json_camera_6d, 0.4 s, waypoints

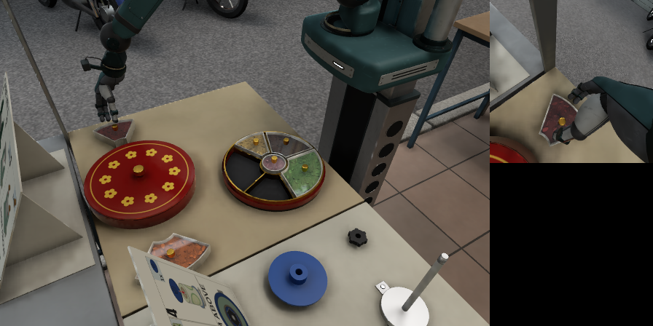R -394 -133 1038, 9 97 24, -63 -13 77, 69, tips 15 5 125, 24 89 125, 7 89 126. Base. Camera 701, 1 -71 -70
{"arm": {"position": [-0.394, -0.133, 1.038], "rotation": [-0.775, 0.222, -0.592, -0.626, -0.132, 0.769], "gripper": 0.069, "thumb": [0.015, 0.005, 0.125], "index": [0.024, 0.089, 0.125], "middle": [0.007, 0.089, 0.126]}, "base": [0.000, 0.000, 0.000]}

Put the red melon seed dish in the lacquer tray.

{"arm": {"position": [-0.393, -0.116, 1.054], "rotation": [-0.775, 0.223, -0.591, -0.625, -0.134, 0.769], "gripper": 0.069, "thumb": [0.015, 0.005, 0.125], "index": [0.024, 0.089, 0.125], "middle": [0.007, 0.089, 0.126]}, "base": [0.000, 0.000, 0.000]}
